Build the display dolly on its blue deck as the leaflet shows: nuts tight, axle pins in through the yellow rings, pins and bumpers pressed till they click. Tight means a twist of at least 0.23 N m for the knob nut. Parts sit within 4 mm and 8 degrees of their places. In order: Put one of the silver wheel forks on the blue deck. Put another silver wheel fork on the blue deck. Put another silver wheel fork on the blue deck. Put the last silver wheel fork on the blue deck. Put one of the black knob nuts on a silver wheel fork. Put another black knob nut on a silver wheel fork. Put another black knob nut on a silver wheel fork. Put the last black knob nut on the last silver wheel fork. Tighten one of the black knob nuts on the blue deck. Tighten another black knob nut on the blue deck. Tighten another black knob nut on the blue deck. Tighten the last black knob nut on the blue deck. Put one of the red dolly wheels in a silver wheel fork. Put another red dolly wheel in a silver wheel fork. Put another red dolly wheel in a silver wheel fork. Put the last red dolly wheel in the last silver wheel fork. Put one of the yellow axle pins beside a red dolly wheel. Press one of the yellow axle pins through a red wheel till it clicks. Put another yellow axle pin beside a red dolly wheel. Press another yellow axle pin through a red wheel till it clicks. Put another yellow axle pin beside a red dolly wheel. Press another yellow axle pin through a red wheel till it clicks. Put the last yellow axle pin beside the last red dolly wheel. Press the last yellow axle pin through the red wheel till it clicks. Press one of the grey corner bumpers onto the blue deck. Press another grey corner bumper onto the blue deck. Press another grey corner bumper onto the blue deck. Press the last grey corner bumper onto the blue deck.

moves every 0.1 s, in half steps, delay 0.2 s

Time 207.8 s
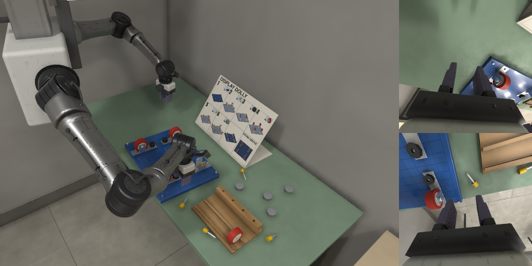C539 R494728454500600500556500417042e456664384 L463727595500600500576500435036e402645636

R590500420500498498500
R588500419500498498500
R588500419500496500500
R590502420498496500500
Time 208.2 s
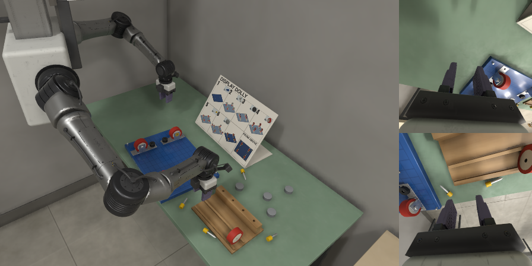C539 R513728436500600501558501419042e456660382 L463727595500600500576500435036e402645636

R590504420e525500526
R585514423500498498500
R578528430500496498500
R558538449
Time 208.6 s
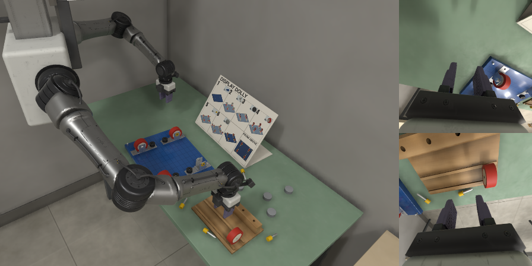C539 R532729419500600500560501420042e459660386 L463727595500600500576500435036e402645636

R530538474
R511528491
R502514498
R500504502498500500500
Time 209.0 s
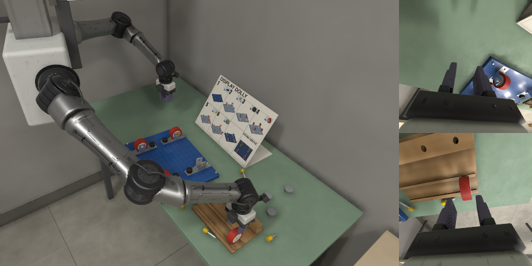C539 R542736409500600501561501421042e465664395 L464727595500600500576500435036e402645636

hold
hold
R500512500
R500524500
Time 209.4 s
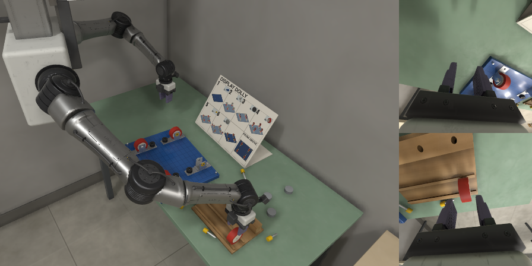C539 R542737409500600500561500421042e466665396 L464727595500600500576500435036e402645636

R500534502
R500536500
R500534500
R500526500
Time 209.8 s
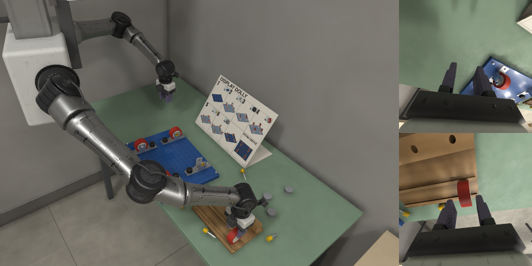C539 R542742409500600500561500421042e466667398 L463727595500600500576500435036e402645636

R500514502
hold
hold
R500500498500500500460
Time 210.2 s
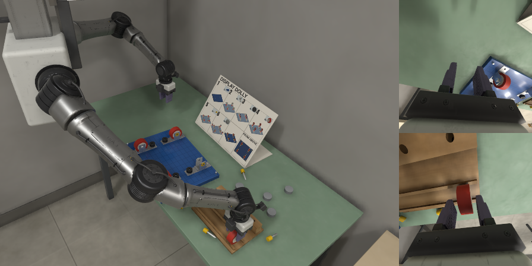C539 R542747409500600500561500421042e467670401 L463727595500600500576500435036e402645636

R500500500500500500460
R500500500500500500460
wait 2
R500500500500500500465
hold
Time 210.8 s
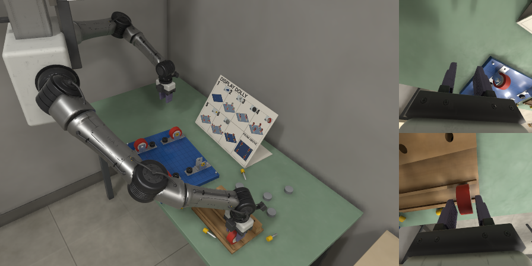C539 R542747409500600500561500421035e467670401 L464727595500600500576500435036e402645636

hold
hold
hold
R500484500
R499464506
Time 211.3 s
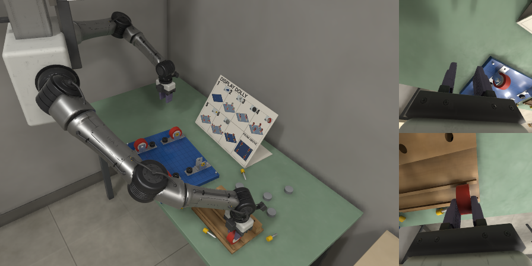C539 R542747409500600500561500421024e467670401 L464727595500600500576500435036e402645636

R492444529500502500500
R481434562
R469444591500502500500
R461460608e499486490
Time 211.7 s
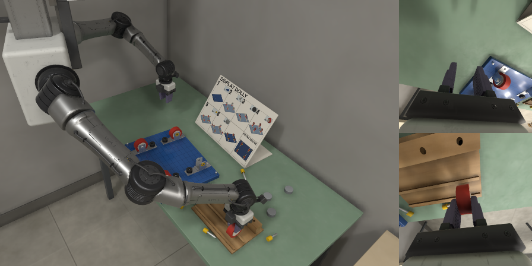C539 R541738413500600500560499420024e466667397 L464727595500600500576500435036e402645636

R458472615502504502500
R459476618
R459480619500504502500
R459480621500504500500
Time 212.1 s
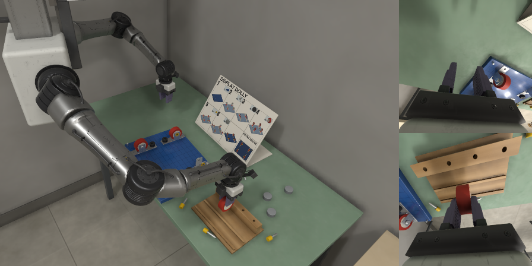C539 R533730436500600500559500419024e465664394 L463727595500600500576500435036e402645636

R459480619
R459480618502502500500e524512548
R459480618500504500500
R461480618500504500500
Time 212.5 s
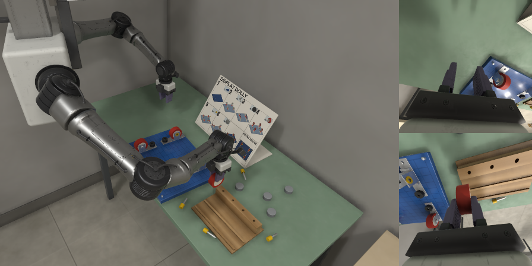C539 R524725462500600500557500418024e468667401 L463727595500600500576500435036e402645636

R459486618500504502500
R460494614
R466516596502502500500
R476538571502502500500
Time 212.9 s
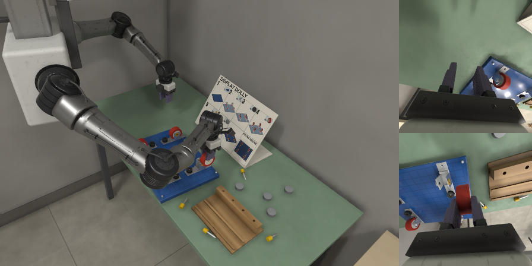C539 R516722487500600499554500416024e474671415 L463727595500600500576500435036e402645636

R485542536
R494532511
R502518500
hold
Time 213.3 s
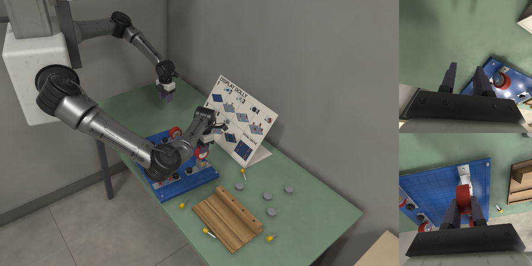C539 R511729500500600500553500415024e475677427 L463727595500600500576500435036e402645636

R500500500
hold
hold
hold
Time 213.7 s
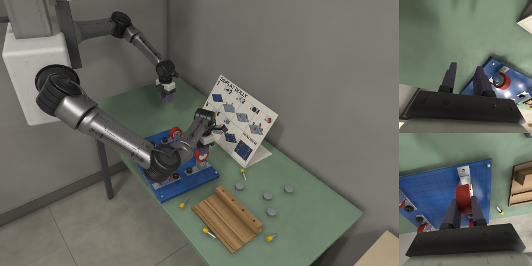C539 R511730500500600500554500416024e474678427 L463727595500600500576500435036e402644636

R500514500
R500530500e499506504
R498542500
R500542500
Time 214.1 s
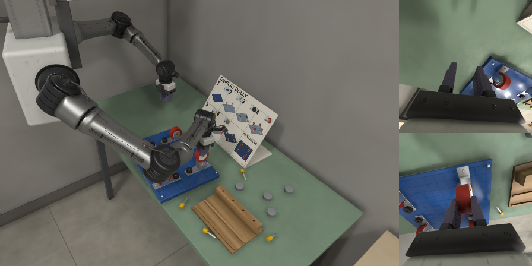C539 R511732500500600500554500416024e474678427 L464727595500600500576500435036e402644636

R500540498
R500534500
R500520500
hold
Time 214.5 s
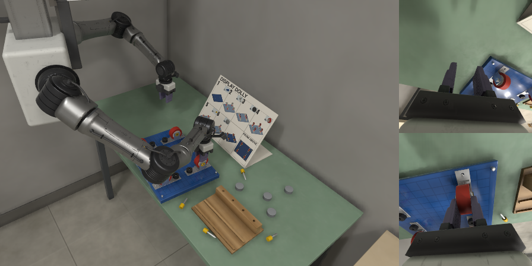C539 R511741500500600500554500416024e473681429 L463727595500600500576500435036e402645636

hold
R500502500500500498512
hold
hold
hold
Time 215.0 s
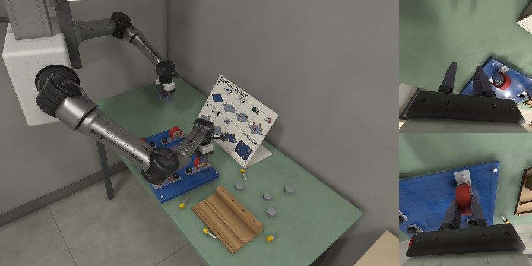C539 R511743500500600500553500415024e473682429 L463727595500600500576500435036e402645636

R500500500
hold
R500498500
R500488500
R500472498500500500493
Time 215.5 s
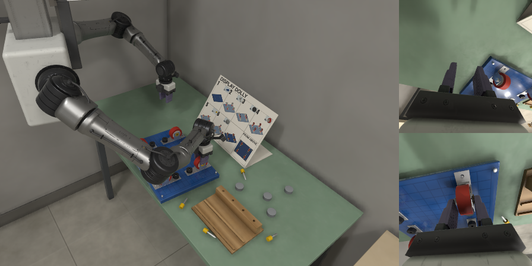C539 R511743500500600500554500416036e472682429 L464727595500600500576500435036e402645636

R503458478500498500500
R505450450498494500500
R506462416498490502500
R507482394500488502500
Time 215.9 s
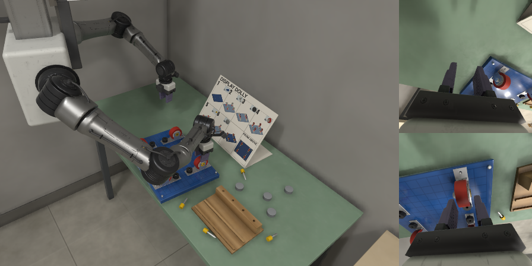C539 R511736497501600500554500416036e473680426 L464727595500600500576500435036e402645636

R506500382500486500500
R506510382500486500500e472468413
R508512384500486500500
R508514382500486500500
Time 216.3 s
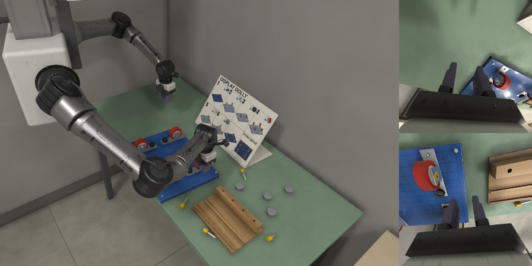C539 R513733474501600500562499422029e469674409 L463727595500600500576500435036e402645636

R506514382498486500500
R506514382498486500500
R508516384500486500500
R510520384500486500500
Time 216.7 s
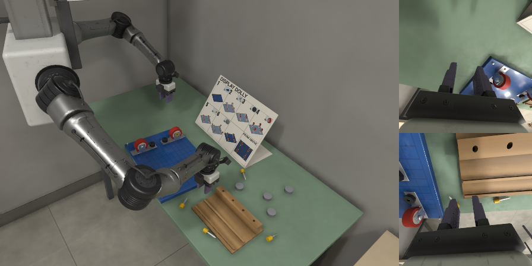C539 R514736446501600499571499430029e460666389 L463727595500600500576500435036e402645636

R507530394500488500500
R505542410500490500500
R502544440
R502536472498496500500
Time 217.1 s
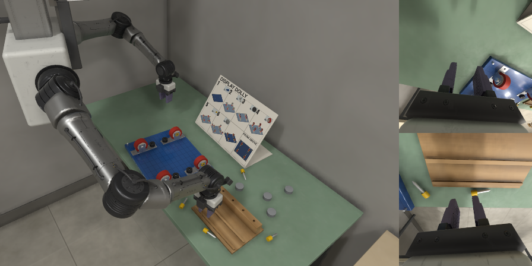C539 R516742425501600500577499436029e455662382 L464727595500600500576500435036e402645636

R503522492
hold
R500500500
hold
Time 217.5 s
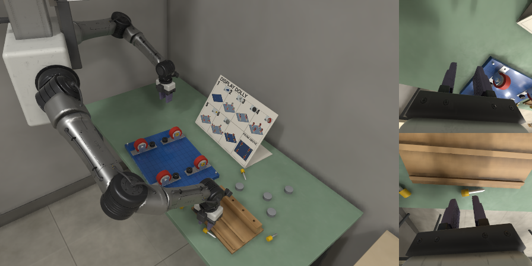C539 R516748419501600499579499438029e454664382 L463727595500600500576500435036e402645636

hold
R500510500
R500522500500500498500
R498532502
R500536502
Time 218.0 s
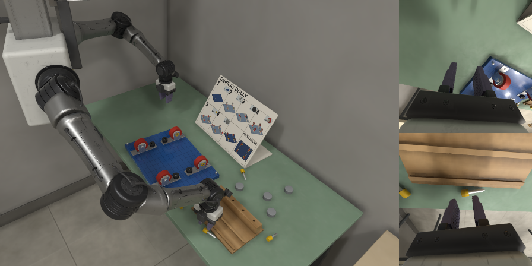C539 R516749419501600499579499438029e454665383 L464727595500600500576500435036e402645636

R500534500e506512513
R500528500
R500516498
hold
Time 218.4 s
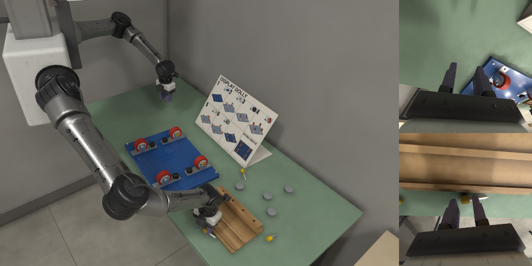C539 R516756419502600499579498438029e455668385 L463727595500600500576500435036e402645636

hold
R500500500500500500487
hold
hold
hold
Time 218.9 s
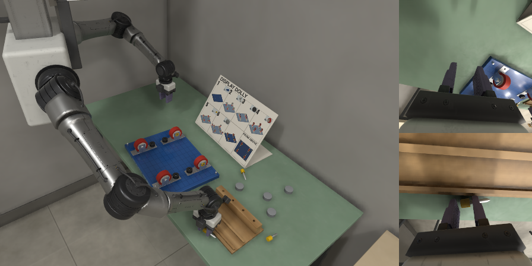C539 R516758419502600499579498438029e455668386 L464727595500600500576500435036e402645636

hold
R500500500500500500497
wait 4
R502484500
R500466502
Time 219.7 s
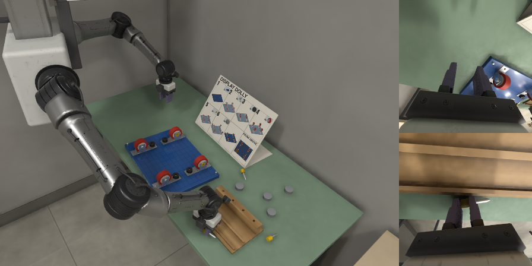C539 R516758419502600499579498438018e455669386 L463727595500600500576500435036e402645636

R497440504
R493424507500502500500
R488418516500504500500
R480422529500504500500
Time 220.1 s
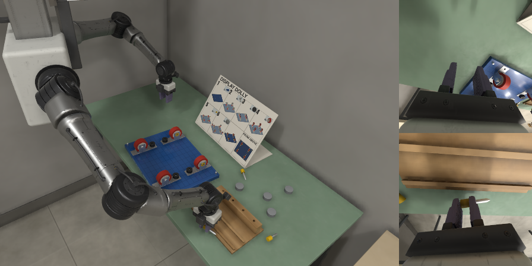C539 R516751420502600499578498438018e454665383 L464727595500600500576500435036e402645636

R468434542500504500500
R461446551500506502500
R453462560500508502500
R450476566502510500500
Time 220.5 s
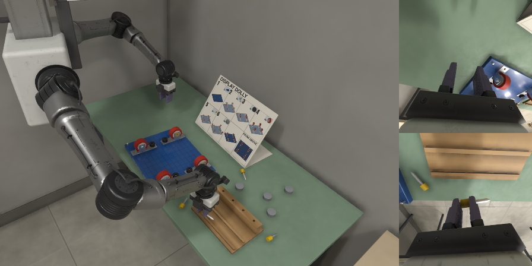C539 R510733427502600499576497435018e452656377 L464727595500600500576500435036e402645636

R446490569502510500500
R446498569502510502500
R446500569500508502500
R446500569500508502500e515522522
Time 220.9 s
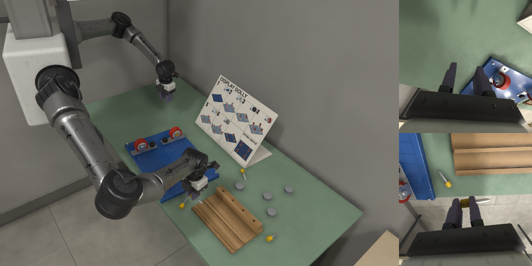C539 R501729439502600499572498431018e452657378 L463727595500600500576500435036e402645636

R446502569502510500500e517522525
R448500569502510500500
R446500569500510502500
R446500569500508502500
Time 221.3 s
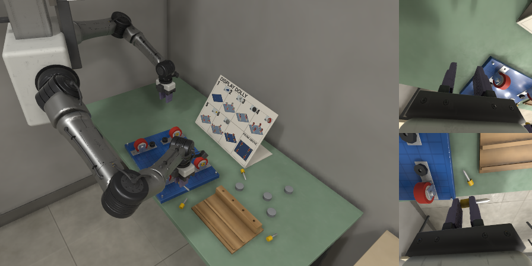C539 R489729454501600499567498426018e455662382 L464727595500600500576500435036e402645636

R446502569502508500500
R446502569502510500500
R446506569500510502500
R448512567500508502500
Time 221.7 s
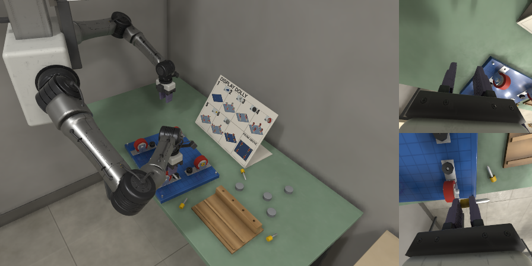C539 R478729469501600500562499421018e459670390 L464727595500600500576500435036e402645636

R448524565502508500500
R453536560502508500500
R465552546500506500500
R478562527500504500500
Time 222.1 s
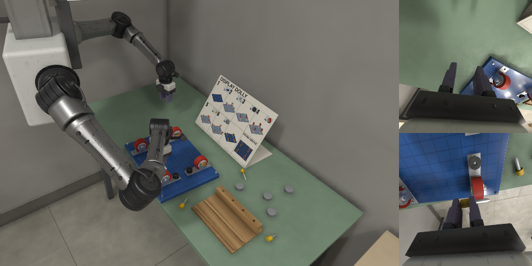C539 R466731483500600500556500417018e461681402 L464727595500600500576500435036e402645636

R490554513e492520515
R496536501
R502516500
hold
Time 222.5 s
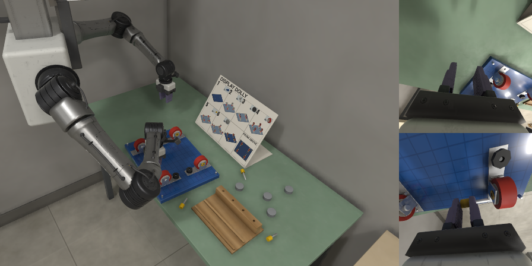C539 R461743490500600500553500415018e459689409 L463727595500600500576500435036e402645636

R500500500
hold
R500500498500500500491
R503500496498500498491
R505500493496500497491
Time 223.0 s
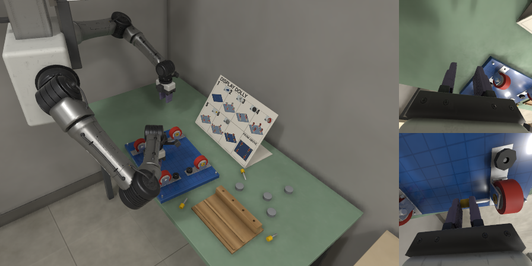C539 R461745490500600500553500415018e459689409 L464727595500600500576500435036e402645636

R508500489
R508500485498500500500
R508498485
R508498487
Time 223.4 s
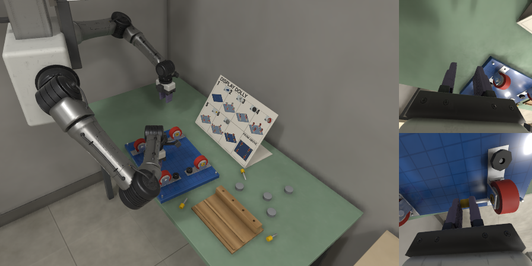C539 R462746489501600499553498415017e459689409 L463727595500600500576500435036e402645636

R508500487
R508500487
R505500493
hold
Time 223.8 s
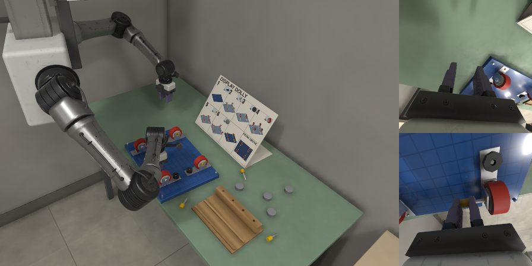C539 R463745486501600498554498416017e458687406 L463727595500600500576500435036e402645636

hold
R503500496498500500510
R503500496498500500509
hold
R500500498
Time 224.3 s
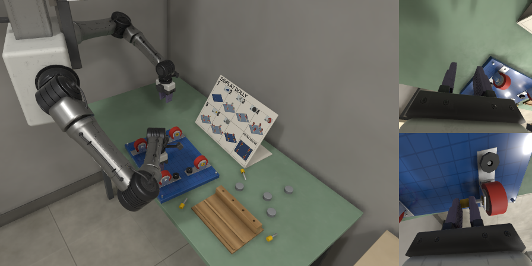C539 R464745485501600498554498416017e458687405 L463727595500600500576500435036e402645636

hold
hold
R500490500
R500474500
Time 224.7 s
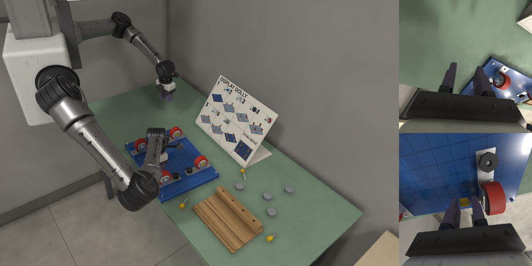C539 R464745485501600498553497416026e458687405 L463727595500600500576500435036e402645636

R502464500500500500540
R503460496500500500540
R505466493502500500540
R507478491502500500540
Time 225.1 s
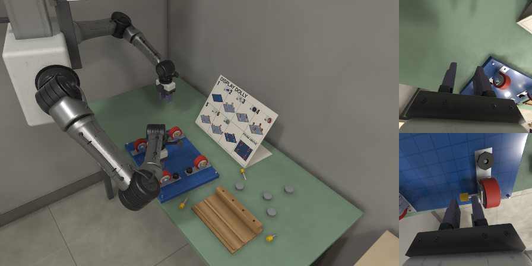C539 R464740485501600498554497416026e459685405 L464727595500600500576500435036e402645636

R508490489500500500540
R508498487500500500540
R508500485502500502540
R508500485502500502534
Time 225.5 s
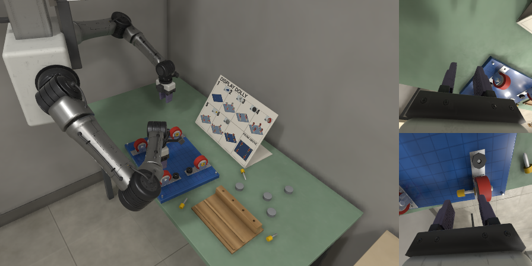C539 R466736483501600499554498416055e460682403 L463727595500600500576500435036e402645636

R510500487
R510502487
R508510489
R505524493
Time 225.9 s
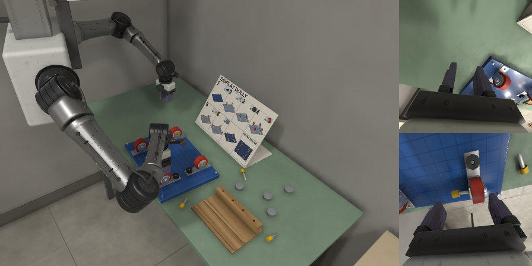C539 R467736480500600500554499416091e459680400 L463727595500600500576500435036e402645636

R503536496
R500542498
R498542500
R500538500
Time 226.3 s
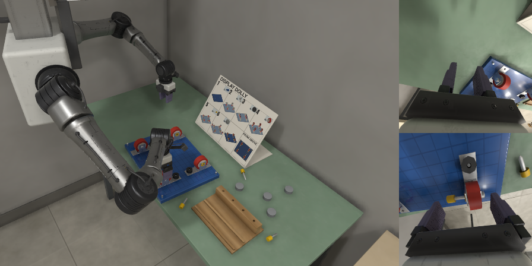C539 R469741478500600499554499416094e458681399 L463727595500600500576500435036e402645636

R502526498502502500480
R503512494
R505502491500500500471
R505500491
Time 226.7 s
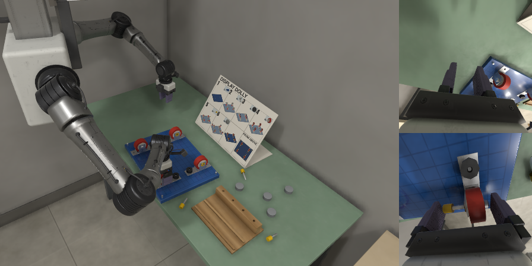C539 R469748478500600500553500415094e456684399 L463727595500600500576500435036e402645636

R507500493500500500460
R510500487498500500460
R510500485498500498460
R508500489498500498460
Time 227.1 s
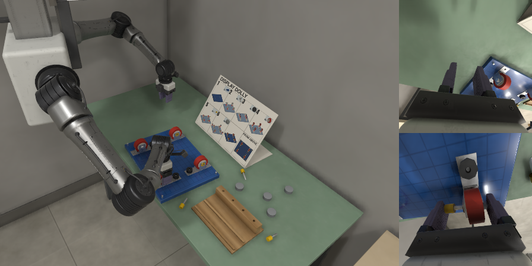C539 R469748478499600501553501415077e456683398 L463727596500600500576500435036e402645636

R503500496498500500460
R500500500498500500460
R500500500498500500460
R500500500498500500460
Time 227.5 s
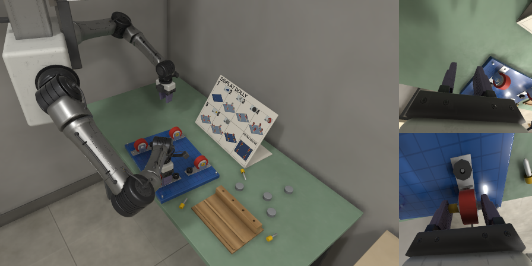C539 R470748476500600500553500415060e456683397 L464727595500600500576500435036e402645636

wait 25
Re484518500
Re472532500
Re469532502
hold
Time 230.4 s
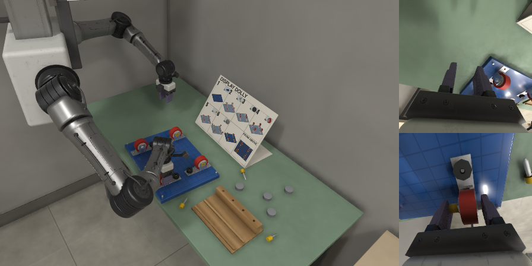C539 R470748476500600500553500415060e455684397 L464727595500600500576500435036e402645636

hold
hold
hold
hold
R500500500500500498512
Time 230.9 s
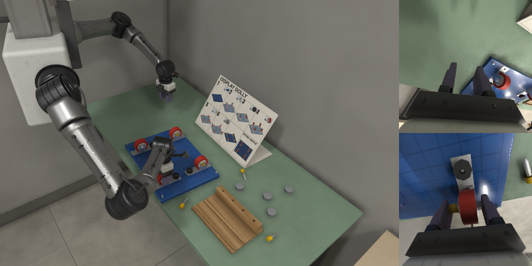C539 R470748476500600500553500415060e451688397 L464727595500600500576500435036e402645636

hold
hold
R500500500498500500500
hold
R500500500
